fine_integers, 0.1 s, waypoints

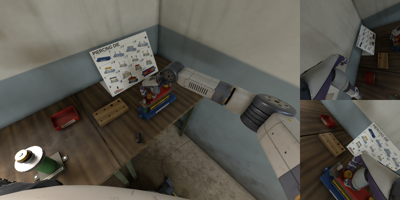R 583 88 993, 2 1 -100, 39 92 2, 30, tips 15 24 125, 24 70 125, 6 70 125, -10 41 61, -21 40 56. L 358 515 1380, 0 0 -100, -100 0 0, 96, tips 15 12 123, 21 -106 124, 4 -106 125, -13 -107 122, -28 -104 102. Base. Head 9 51. Camera 125 12 1518, 63 10 -77, 16 -99 0
58292,8765,99256,6243,30646,204,3033,1521,2420,12462,2383,6952,12493,594,6953,12520,-986,4121,6125,-2144,4004,5638,35782,51470,137990,-22207,22215,5,9600,1503,1198,12309,2111,-10565,12424,399,-10619,12530,-1255,-10691,12154,-2815,-10436,10223,0,0,0,1556,8832

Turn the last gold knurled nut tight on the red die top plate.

58287,8763,99062,3083,31147,239,2994,1534,2392,12465,2381,7016,12491,594,6926,12510,-985,3902,6366,-2086,3975,5777,35731,51448,138009,-22209,22217,10,9600,1500,1197,12309,2112,-10565,12424,399,-10619,12530,-1257,-10691,12154,-2817,-10436,10223,10,-19,2,1509,8835
